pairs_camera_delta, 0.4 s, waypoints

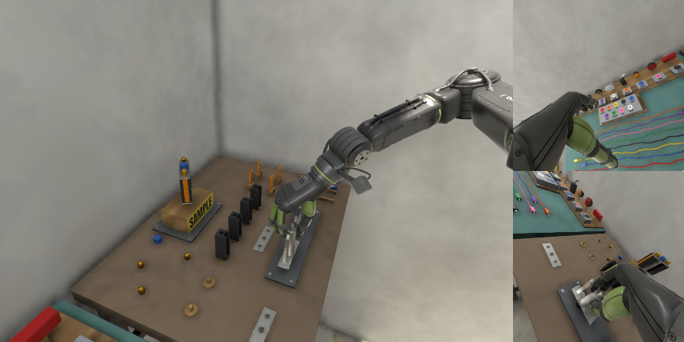R 77 135 649, -4 88 47, -99 3 -15, 13, tips 15 32 124, 25 59 125, 6 60 125, -10 43 56, -22 42 51. L -141 223 -57, -3 85 52, 99 10 -11, 96, tips 15 12 123, 21 -106 124, 4 -106 125, -13 -107 122, -28 -104 102. Base. Camera 547, 3 -85 -52

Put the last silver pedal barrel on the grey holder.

R: position x=+0 y=+0 z=+0 rotation rx=+0.0 ry=+0.0 rz=+0.1 grip=+23 thumb thumb_x=+0 thumb_y=-11 thumb_z=+0 index index_x=+0 index_y=+14 index_z=+0 middle middle_x=+0 middle_y=+12 middle_z=+1 ring ring_x=+0 ring_y=-1 ring_z=+4 little little_x=+1 little_y=-1 little_z=+3 | L: position x=+0 y=+0 z=+0 | base forward=+0 left=+0 turn_left=+0.0
